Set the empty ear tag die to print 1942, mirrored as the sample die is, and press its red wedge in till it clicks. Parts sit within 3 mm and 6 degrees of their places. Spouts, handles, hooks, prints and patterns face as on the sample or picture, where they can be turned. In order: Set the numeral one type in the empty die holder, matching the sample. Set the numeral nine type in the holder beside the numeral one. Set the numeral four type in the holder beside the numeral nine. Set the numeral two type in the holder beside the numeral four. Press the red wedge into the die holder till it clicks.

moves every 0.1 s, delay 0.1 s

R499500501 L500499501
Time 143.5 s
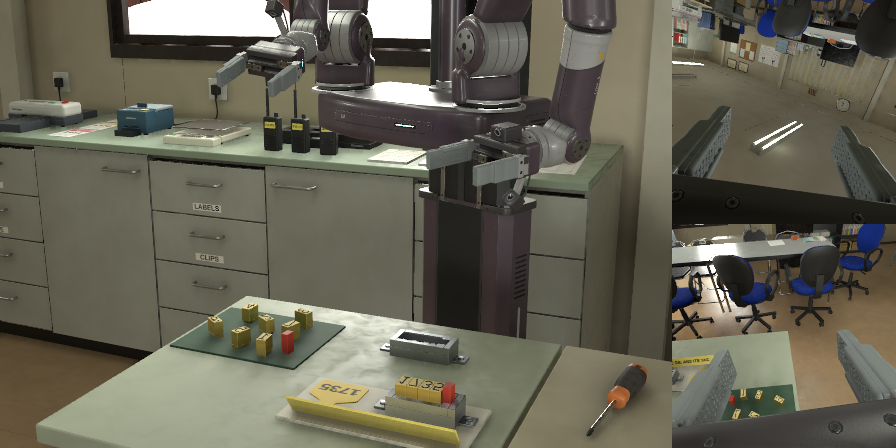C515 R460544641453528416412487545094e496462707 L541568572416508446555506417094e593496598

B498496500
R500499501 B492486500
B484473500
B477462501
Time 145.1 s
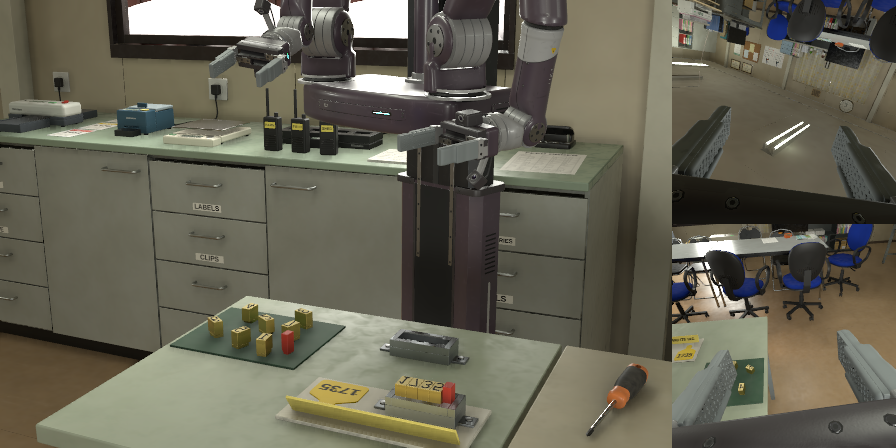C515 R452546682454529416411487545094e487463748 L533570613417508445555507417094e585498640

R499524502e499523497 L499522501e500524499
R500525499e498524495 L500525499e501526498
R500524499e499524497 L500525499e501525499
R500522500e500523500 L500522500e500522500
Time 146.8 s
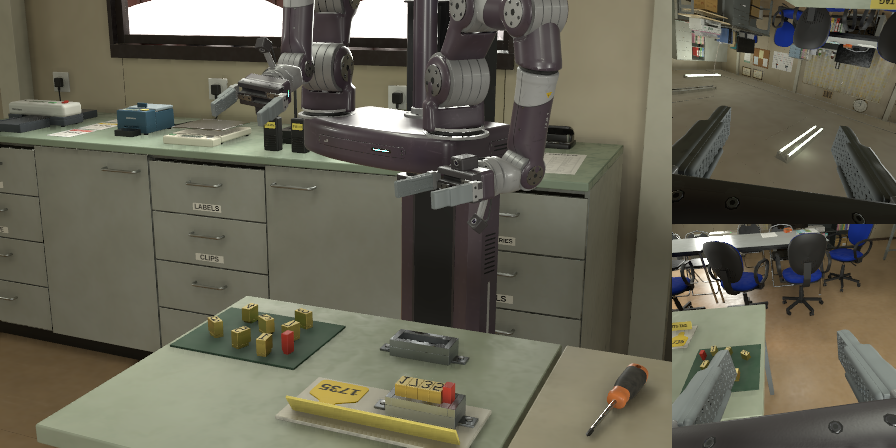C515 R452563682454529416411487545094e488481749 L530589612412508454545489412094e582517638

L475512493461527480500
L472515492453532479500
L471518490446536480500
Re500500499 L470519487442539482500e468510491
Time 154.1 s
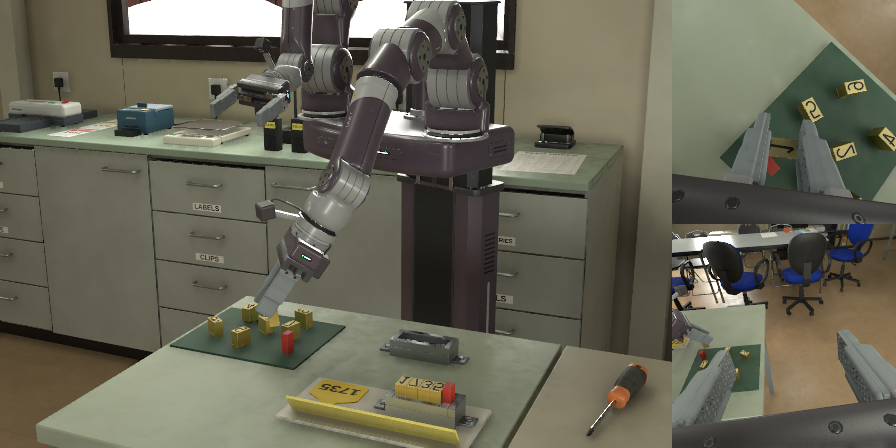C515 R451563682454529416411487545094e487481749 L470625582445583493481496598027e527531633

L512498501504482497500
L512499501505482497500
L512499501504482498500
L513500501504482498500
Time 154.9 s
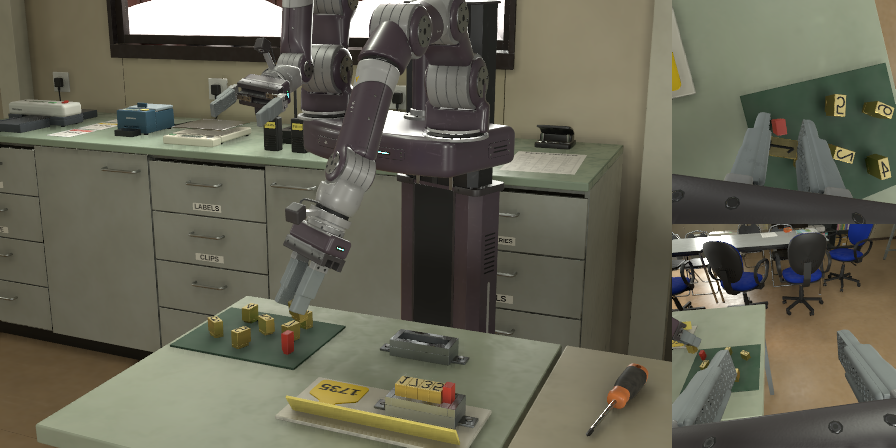C515 R451563682454529416411487545094e487481749 L481624582458588477432487573027e527522636

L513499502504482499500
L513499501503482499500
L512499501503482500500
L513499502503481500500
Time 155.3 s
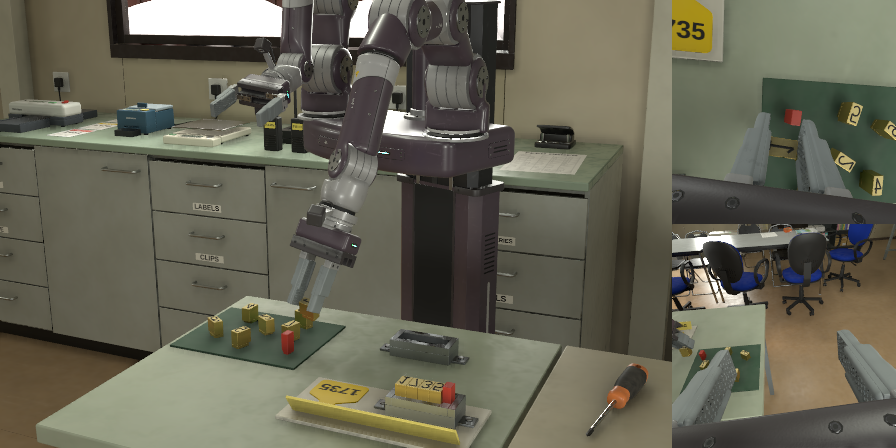C515 R451563682454529416411487545094e487481749 L486624582466590472415484550027e527518636

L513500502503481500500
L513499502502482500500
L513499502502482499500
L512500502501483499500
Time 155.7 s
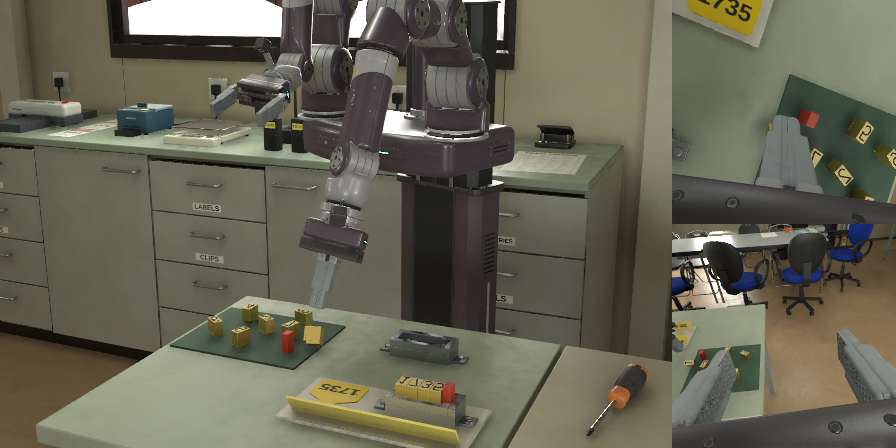C515 R451563682454529416411487545094e487481749 L491624582474591467405481524000e526515635

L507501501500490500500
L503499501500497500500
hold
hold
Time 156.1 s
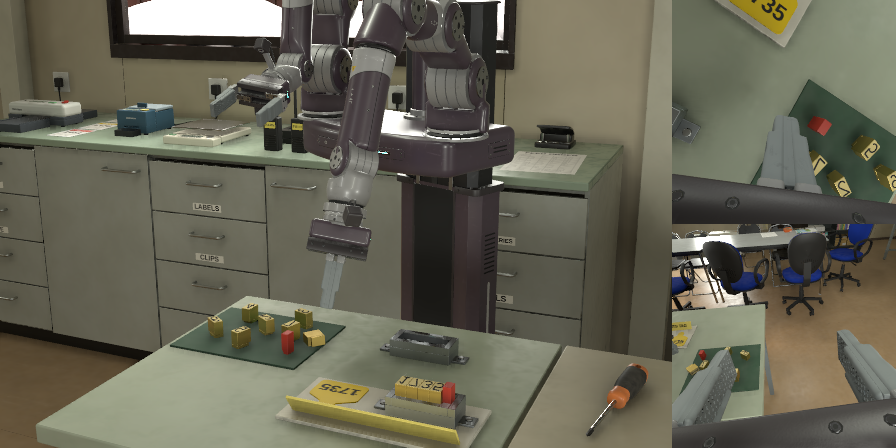C515 R451563682454529416411487545094e487481749 L495625582480591465402481508000e525513634

L500500501
L500499501500500500538
L498499503499498500500
L496501505497495499500
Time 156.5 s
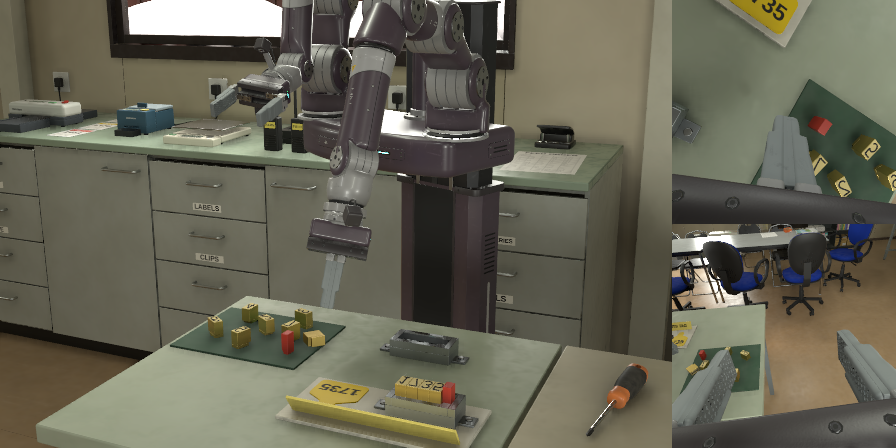C515 R451563682454529416411487545094e487481749 L495625582480591465402482508021e524513634

L495501506496491498500
L496501506495487497500
L496502505496486496500
L496503505496486495500
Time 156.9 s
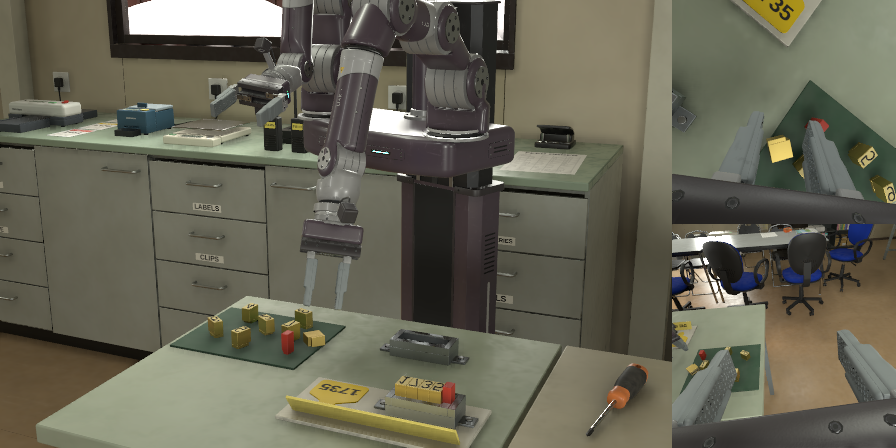C515 R451563682454529416411487545094e487481749 L492626585489590457401485494038e517513637

L497503506497486494500
L498503506498486494500
L498504506499486494500
L498505506500486494500
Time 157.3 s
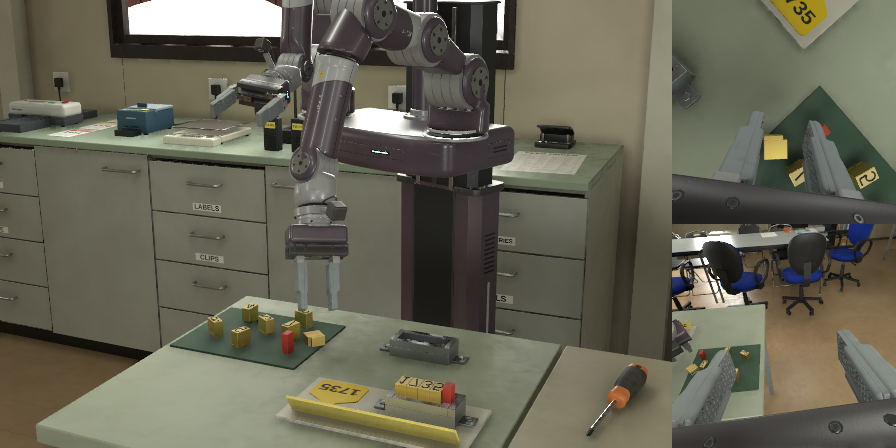C515 R451563682454529416411487545094e488481749 L491627587506588453404493473038e509517639

L499506506501488495500
L499507505501492496500
L499504504501496498500
hold
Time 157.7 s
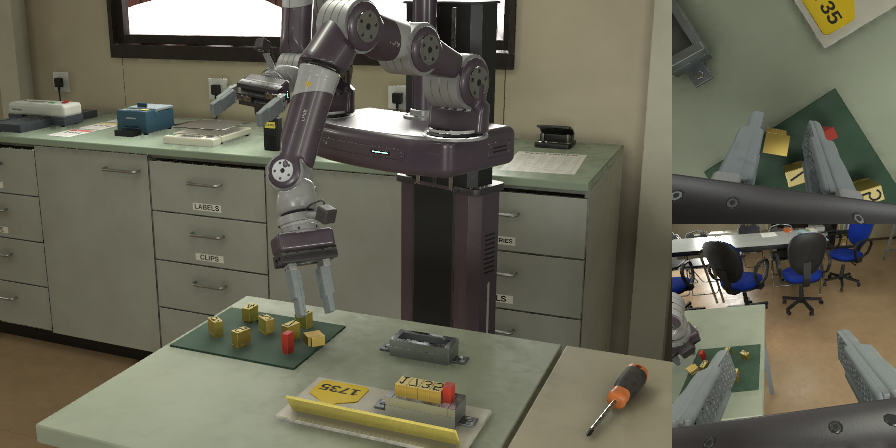C515 R451563682454529416411487545094e488481749 L490631589519588457409500459038e505521640

hold
hold
L501505500
L502511501500501500500
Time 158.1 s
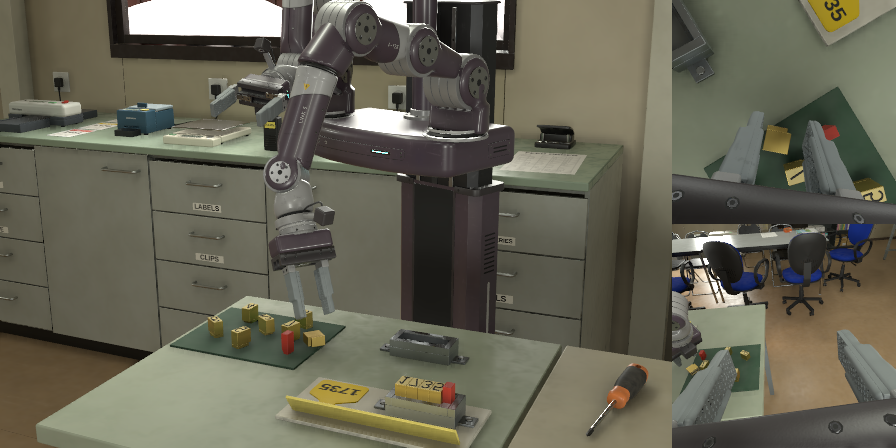C515 R451563682454529416411487545094e488481749 L490631589519588457409500459038e505521640

L502513501
L501512501499501500500
L501513501
L500512501500501500500
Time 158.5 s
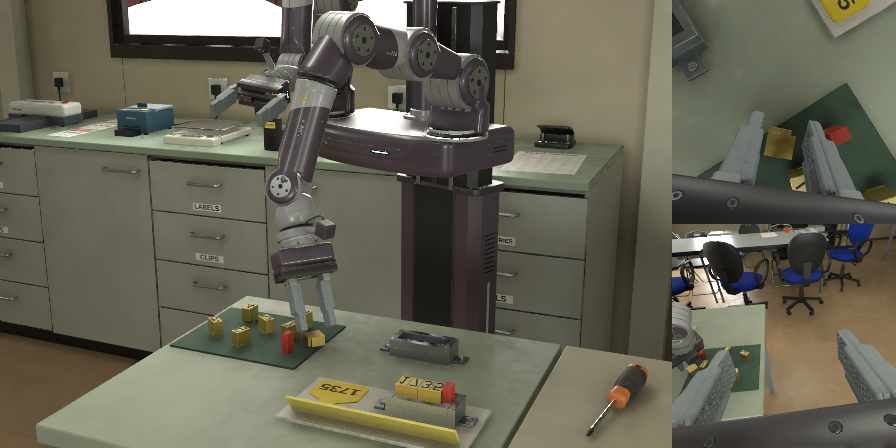C515 R451563682454529416411487545094e488481749 L491638589519588456408500460038e504527639

L500510500
L501506500
L501503501
hold
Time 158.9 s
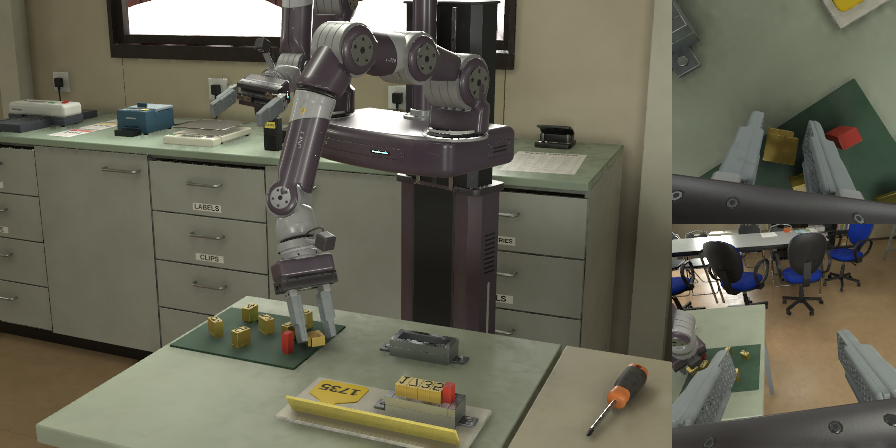C515 R451563682454529416411487545094e488481749 L491641589519588456408500460038e504530638

hold
L500498501500500500462
hold
hold
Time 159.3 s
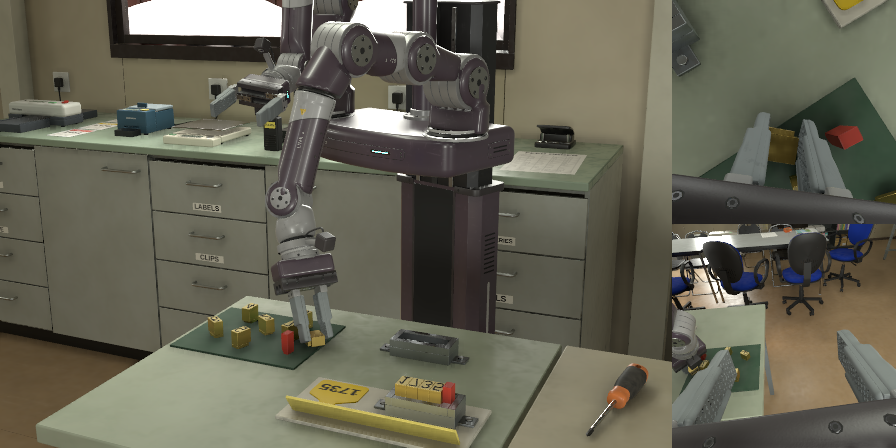C515 R451563682454529416411487545094e488481749 L491641589519588457408500460027e504530638

hold
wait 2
L500494500499507500500
L501490499499513500500
L508489496500515500500
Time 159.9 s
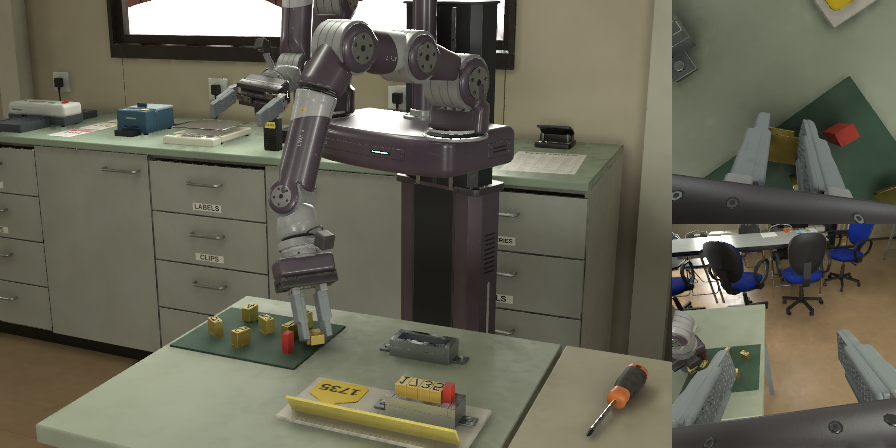C515 R451563682454529416411487545094e488481749 L491639589515588454405500470027e505527638

L514491493500515500500
L518495492500515500500
L519498492500515500500
L519501492500515500500
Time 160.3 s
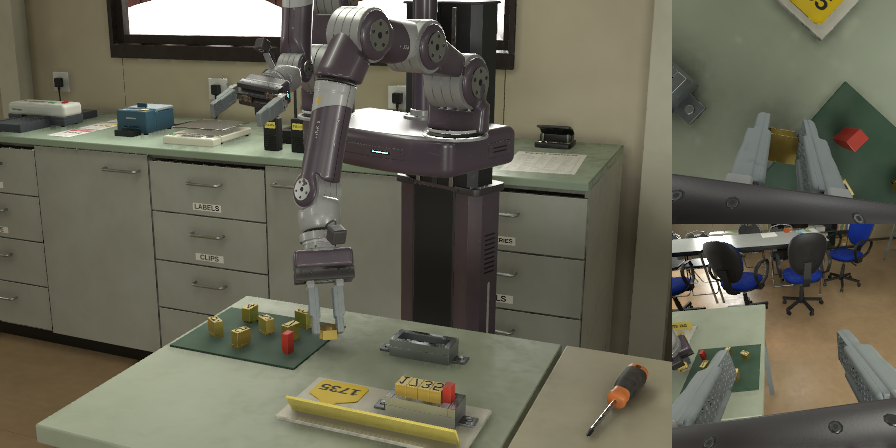C515 R451563682454529416411487544094e488481749 L497637585504587452400500492027e512523635

L517504493500515500500
L510507496500515500500
L504509498500514500500
L501508500500509500500
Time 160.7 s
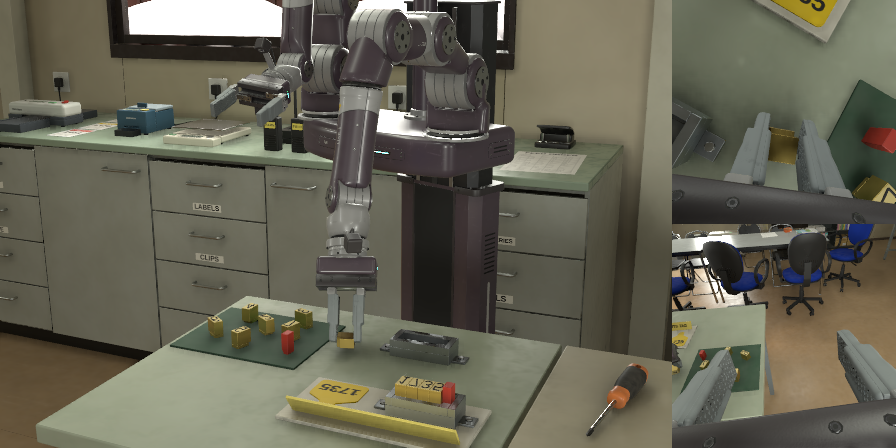C515 R452563682454529416411487544094e487481749 L502640582495588452401500512027e518524632

L500504501500503500512
L499501501
hold
hold
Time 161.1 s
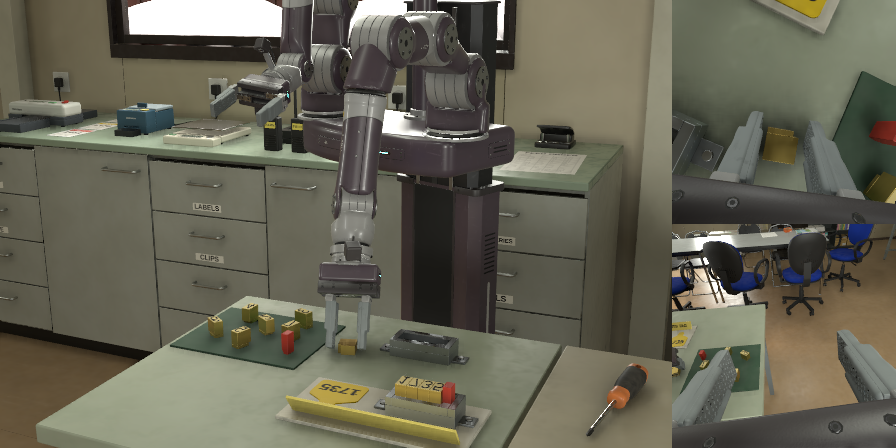C515 R451563682454529416411487545094e487481749 L502642582492588452401500517039e520527630

L501499501499500500500
Re500500501 L501497502493500501500e496501500
L501496504488500502500
L500496504486500503500
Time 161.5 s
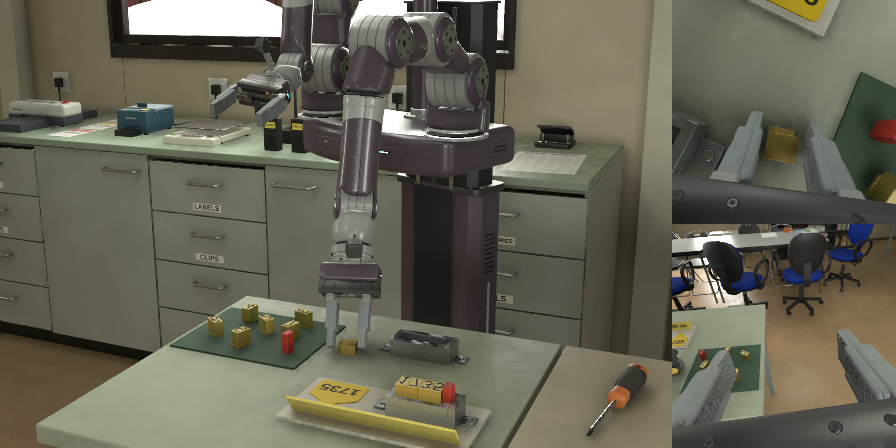C515 R451563682454529416411487545094e488481749 L502641582491584447401500517039e519527631

L500497504485500503500
L500497504485501503500
L501497503485500502500
L501498503486500502500
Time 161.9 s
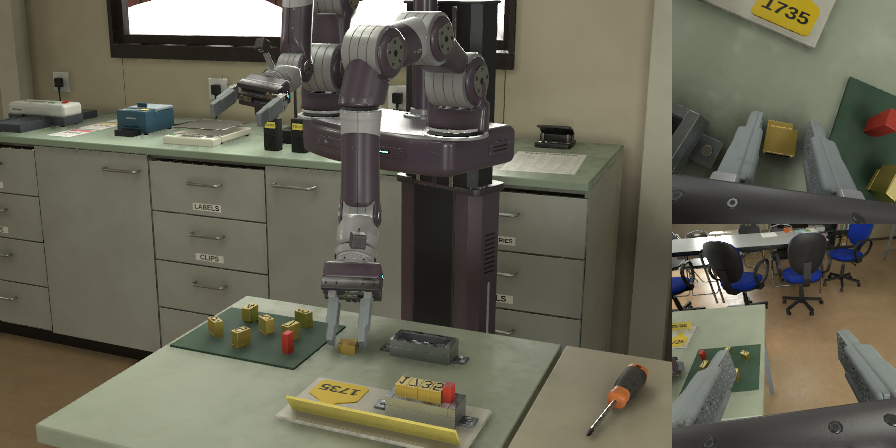C515 R451563682454529416411487545094e488481749 L502640584487568428401500517039e515532633

Re500500499 L500499502488500502500e501519514
L500499502488500502500
L501499503487500502500
L502499503489500502500
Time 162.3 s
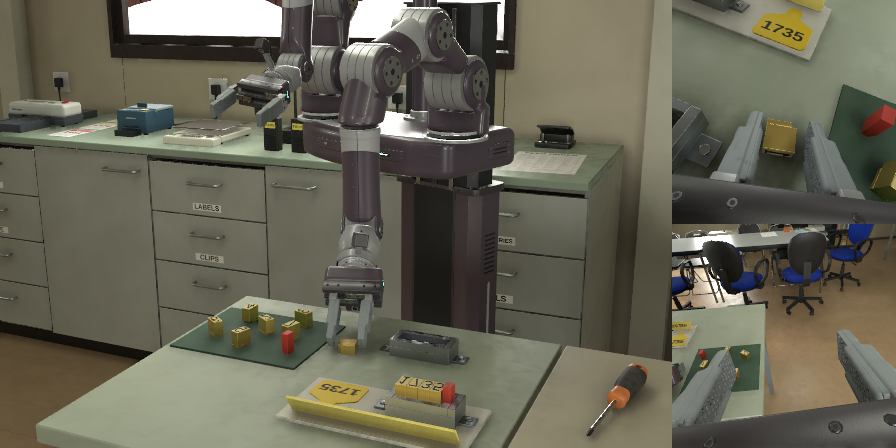C515 R451563682454529416411487545094e488481749 L502640584485553416401500517039e517541642

Re500500498 L503500504494500501500e520516529
L502500503
hold
hold
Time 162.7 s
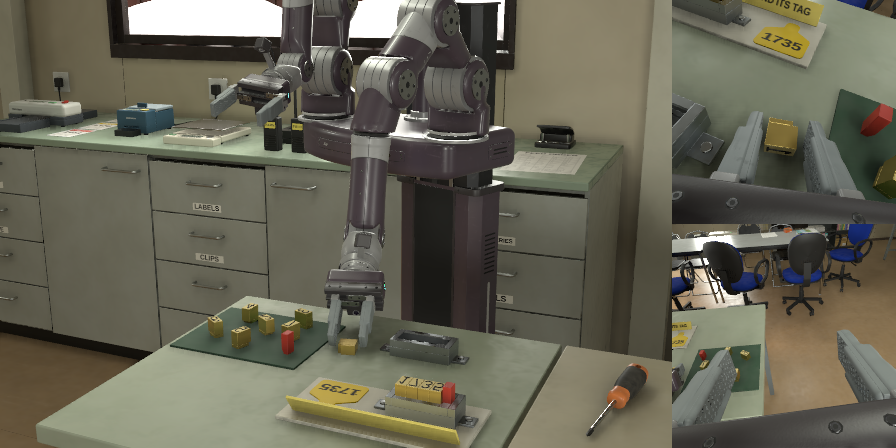C515 R451563682454529416411487545094e487481749 L502640585485548414401500517039e523546649

hold
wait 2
L501500501
hold
hold
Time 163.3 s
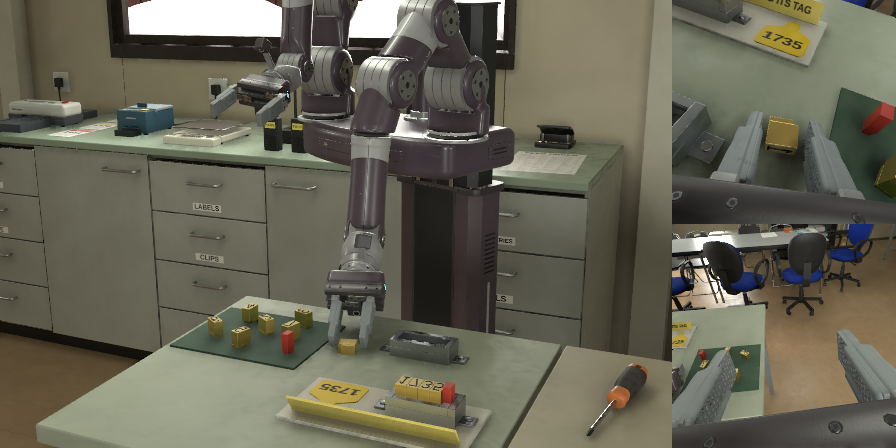C515 R451563682454529416411487545094e487481748 L502640585485548414401500517039e523546649

L500500500500501500496
Re500500499 L499501499501501500461e504502501
hold
hold
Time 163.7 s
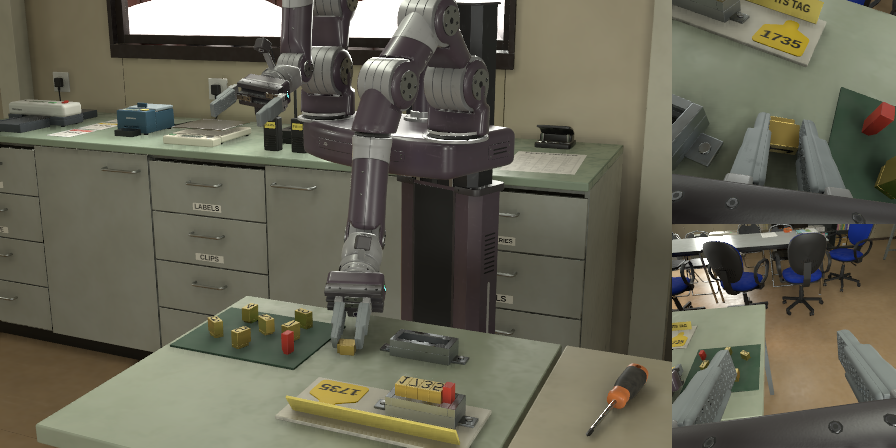C515 R451563682454529416411487545094e487481748 L502641585484549414402500518027e523546650

hold
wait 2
Re496497491 L501497501
L501494501
L500492500500500501500e504495503
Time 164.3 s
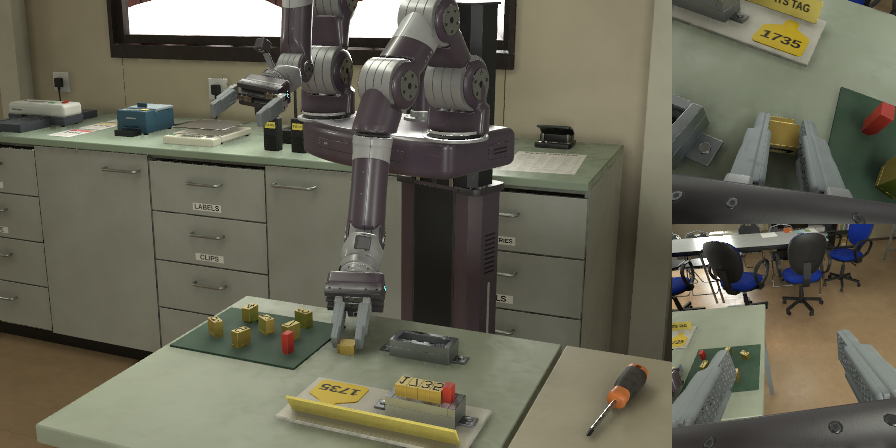C515 R451563682454529416411487545094e487481747 L502640585484549414402500518027e523546649

L500493501502499501500e505494506
L500492501505498503500
L501493502508496504500
L501494502512494506500
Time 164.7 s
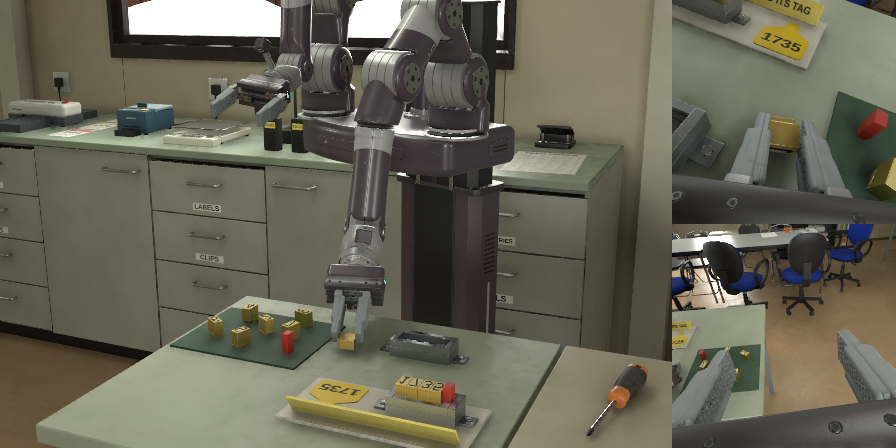C515 R451563682454529416411487545094e486480746 L502637585484553417401496516027e525540651

L500494502515493507500
L500494503516492508500
L501494504516492508500
L501494504516492508500
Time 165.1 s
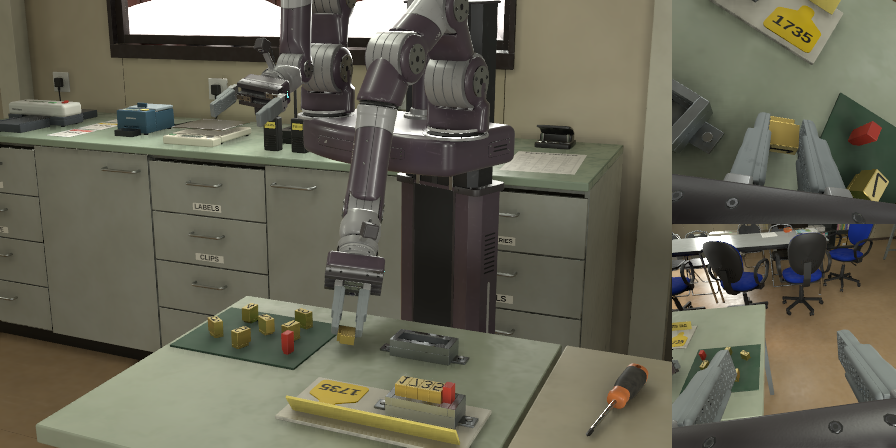C515 R451563682454529416411487545094e486480746 L502635586486569429402483503027e528532650

L500494503516492508500
L501494503516492507500
L502493503515492507500
L503494503516491507500
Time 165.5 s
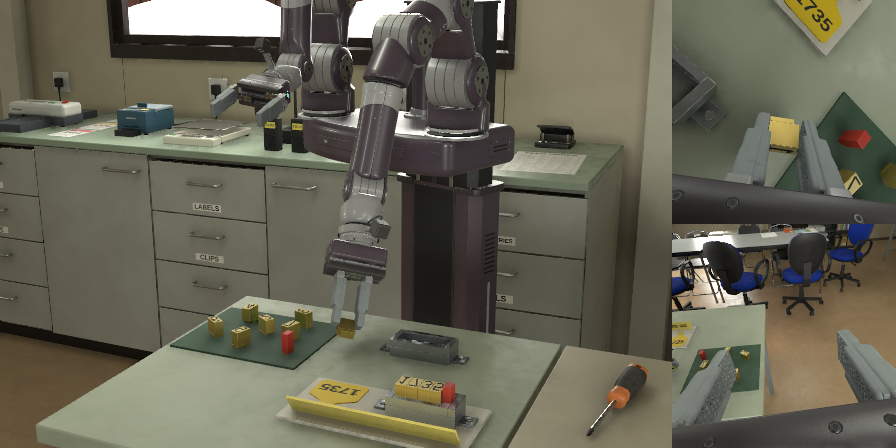C515 R451563682454529416411487545094e486480746 L502634587485581444404474488027e530526648

L503495503516491507500
L504496503516492507500
L505496502516492507500
L505497502516492506500
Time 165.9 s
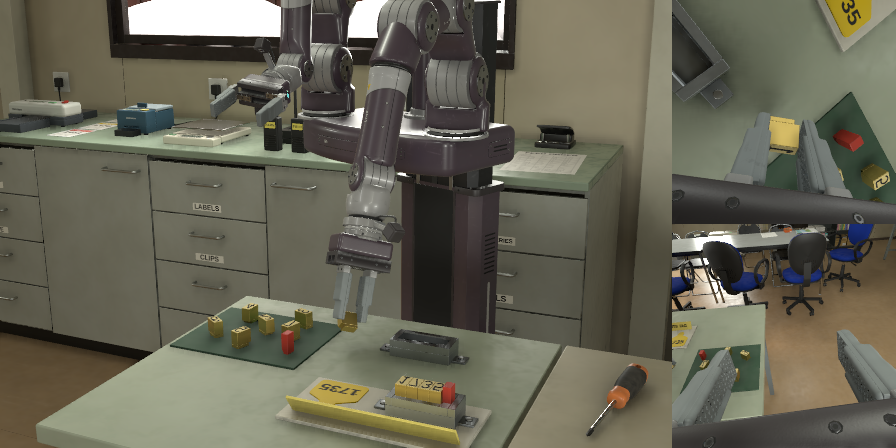C515 R451563682454529416411487545094e486480746 L504632588482591463410469469027e531520641

L506499502516492506500
L506499502516492506500
L506499502517491506500
L505501503517492505500
